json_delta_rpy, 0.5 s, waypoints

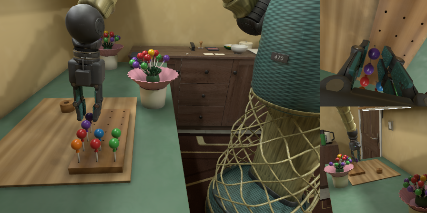R 831 -138 98, 10 0 -99, -89 45 -9, 29. Camera 917 392 380, -46 -76 -46, -86 51 2

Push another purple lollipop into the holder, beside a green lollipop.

{"arm": {"position": {"x": -0.5, "y": 0.0, "z": -2.8}, "grip": 0.11}}
